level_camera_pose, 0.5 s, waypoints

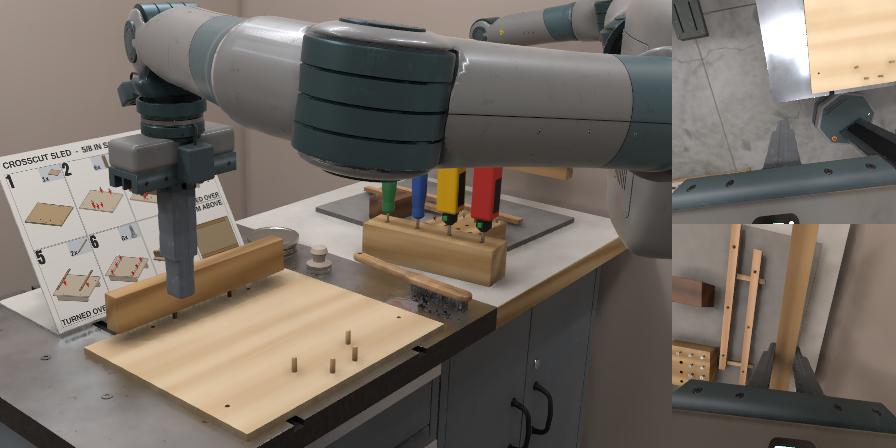R 345 483 1975, 1 100 0, 66 -1 75, 30. L -163 366 868, 0 100 0, 66 0 75, 0. Base. Camera 624, 0 32 95, 100 -1 0
R586621744501600500566499575030 L459591467500600500566500575000 B500500500

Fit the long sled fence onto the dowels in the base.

R570586703500600500537501593000 L459592467500600500566500575000
